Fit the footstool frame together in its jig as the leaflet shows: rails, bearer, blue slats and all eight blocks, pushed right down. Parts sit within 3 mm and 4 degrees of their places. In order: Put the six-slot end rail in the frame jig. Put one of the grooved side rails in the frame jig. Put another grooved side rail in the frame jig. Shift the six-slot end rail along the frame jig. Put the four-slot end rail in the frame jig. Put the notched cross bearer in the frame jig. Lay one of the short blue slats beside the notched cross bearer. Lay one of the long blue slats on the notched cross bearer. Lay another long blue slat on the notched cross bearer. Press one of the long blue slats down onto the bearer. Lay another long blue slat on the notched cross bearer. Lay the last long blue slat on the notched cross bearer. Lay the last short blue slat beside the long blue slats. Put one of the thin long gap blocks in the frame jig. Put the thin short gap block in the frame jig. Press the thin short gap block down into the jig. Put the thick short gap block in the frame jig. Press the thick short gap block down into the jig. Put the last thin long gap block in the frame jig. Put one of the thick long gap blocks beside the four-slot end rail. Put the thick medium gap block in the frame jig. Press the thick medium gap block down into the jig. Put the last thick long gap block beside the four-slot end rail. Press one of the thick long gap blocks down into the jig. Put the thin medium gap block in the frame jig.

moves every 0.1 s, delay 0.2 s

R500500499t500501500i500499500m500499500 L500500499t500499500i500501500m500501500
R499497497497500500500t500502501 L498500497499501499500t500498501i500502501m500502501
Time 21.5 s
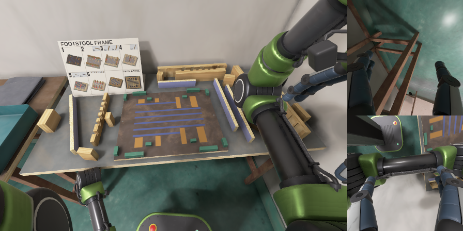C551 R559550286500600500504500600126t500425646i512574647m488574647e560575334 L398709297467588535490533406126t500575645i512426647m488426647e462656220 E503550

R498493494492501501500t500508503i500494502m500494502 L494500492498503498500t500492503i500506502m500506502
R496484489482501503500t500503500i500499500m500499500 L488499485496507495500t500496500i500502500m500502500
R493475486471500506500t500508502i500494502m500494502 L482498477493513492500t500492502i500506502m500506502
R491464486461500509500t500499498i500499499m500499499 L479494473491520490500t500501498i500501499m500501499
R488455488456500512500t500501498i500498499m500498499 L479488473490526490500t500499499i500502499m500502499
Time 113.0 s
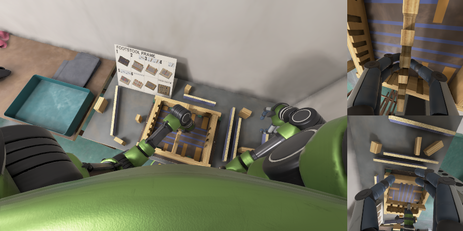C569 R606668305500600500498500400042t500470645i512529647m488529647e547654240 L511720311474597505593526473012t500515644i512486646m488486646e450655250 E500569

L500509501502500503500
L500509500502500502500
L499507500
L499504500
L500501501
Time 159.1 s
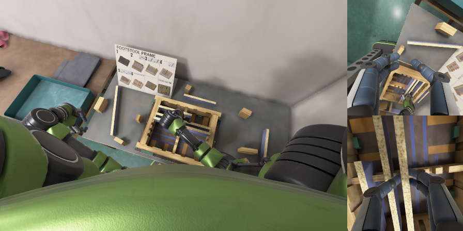C569 R513728320522597487470494405010t500486644i512513647m488513646e555655251 L396667302500600500495500600024t500521646i512480646m488480646e457654239 E500569

Rt500505498i500494498m500494498
Rt500499500i500501500m500501500
Rt500498500i500502500m500502500
Rt500498500i500503500m500503500
Rt500497500i500503500m500503500
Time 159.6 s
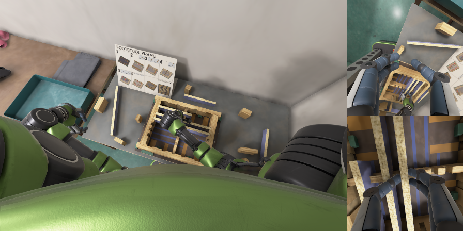C569 R513730320522597487470494405013t500484645i512514647m488514647e555655251 L396667302500600500495500600024t500521646i512480646m488480646e457654239 E500569

hold
hold
R501498499t500498500
R501489499t500498500
R500480498t500498500
R497480490t500499500i500502500m500501500
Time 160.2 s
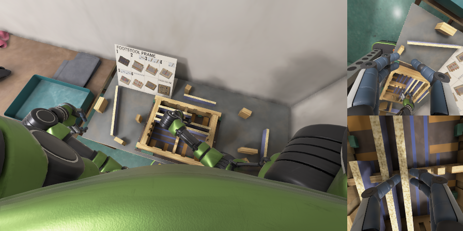C569 R513730320522597487470494405019t500482645i512518647m488518647e555655251 L396667302500600500495500600024t500521646i512480646m488480646e457654239 E500569

R494487483i500502499
R495497483t500500501
R497504489
R499507495
R500507498
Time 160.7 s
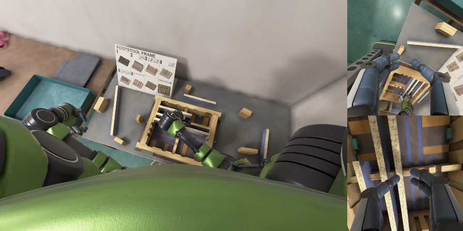C569 R512724316522597487470494405022t500480645i512519647m488518647e557655249 L396667302500600500495500600024t500521646i512480646m488480646e457654239 E500569

hold
Rt500499500
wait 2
R500495499t500495501i500503500m500503499
R501485499t500492501i500504500m500505499
R507468501499502501500t500492501
